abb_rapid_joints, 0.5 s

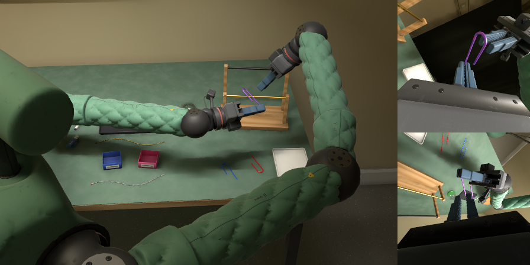R joints 87 10 -80 60 117 -91 128, 895 139 1086, -39 42 -82, -91 -29 28, 13. L joints 50 47 -65 113 -22 -35 139, 872 122 1020, 91 -41 3, -25 -51 82, 1. Torso joints 685. Camera -154 -733 2025, 52 57 -64, 74 -67 0
T_ROB_R: MoveAbsJ [87.1,10.2,-80.0,59.8,117.1,-91.4,128.2], vmax, fine, tool0;
T_ROB_R: g_MoveTo 13.3;
T_ROB_L: MoveAbsJ [50.4,46.9,-64.6,112.8,-22.3,-34.6,138.7], vmax, fine, tool0;
T_ROB_L: g_MoveTo 1.4;
Set_torso [685.3];

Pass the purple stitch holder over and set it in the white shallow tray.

T_ROB_R: MoveAbsJ [87.1,10.4,-79.9,60.2,117.2,-91.4,128.4], vmax, fine, tool0;
T_ROB_L: MoveAbsJ [50.5,46.6,-64.6,112.6,-22.2,-34.6,138.7], vmax, fine, tool0;
T_ROB_L: g_MoveTo 0.2;
